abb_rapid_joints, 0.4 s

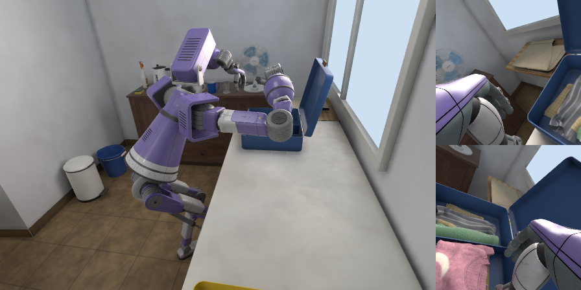R joints 116 59 -58 118 78 -87 36, 508 -193 209, -2 -1 -100, 94 33 -2, 47, tips 15 16 124, 21 78 125, 4 78 125, -12 77 122. L joints 148 43 -88 122 75 -100 93, 493 130 247, 6 0 -100, -95 -32 -5, 38, tips 15 -20 125, 21 -73 125, 4 -73 125, -13 -74 121. Torso joints 340. Base. Camera -339 -1068 690, 42 77 -49, 86 -51 -7
T_ROB_R: MoveAbsJ [116.5,59.3,-58.3,117.6,77.7,-86.6,35.7], vmax, fine, tool0;
T_ROB_R: g_MoveTo 47.0;
T_ROB_R: Set_thumb [15.1,15.8,124.0];
T_ROB_R: Set_index [21.0,77.7,125.5];
T_ROB_R: Set_middle [4.1,77.9,125.2];
T_ROB_R: Set_ring [-12.3,77.4,121.8];
T_ROB_L: MoveAbsJ [147.5,43.4,-87.6,121.6,75.5,-100.3,92.9], vmax, fine, tool0;
T_ROB_L: g_MoveTo 37.9;
T_ROB_L: Set_thumb [14.8,-20.4,124.6];
T_ROB_L: Set_index [20.8,-73.4,125.3];
T_ROB_L: Set_middle [4.0,-73.4,125.3];
T_ROB_L: Set_ring [-12.5,-74.1,121.3];
Set_torso [340.3];
Set_base [0.0,0.0,0.0];

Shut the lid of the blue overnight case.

T_ROB_R: MoveAbsJ [117.4,66.4,-55.4,126.1,78.3,-90.5,46.1], vmax, fine, tool0;
T_ROB_R: g_MoveTo 47.2;
T_ROB_R: Set_thumb [14.6,15.5,124.1];
T_ROB_R: Set_index [21.0,77.7,124.7];
T_ROB_L: MoveAbsJ [149.6,50.3,-84.8,125.0,76.4,-99.2,84.4], vmax, fine, tool0;
T_ROB_L: g_MoveTo 38.2;
T_ROB_L: Set_thumb [14.9,-20.1,124.6];
T_ROB_L: Set_index [20.8,-73.5,125.3];
T_ROB_L: Set_middle [4.2,-73.3,125.5];
T_ROB_L: Set_ring [-12.6,-74.0,121.3];
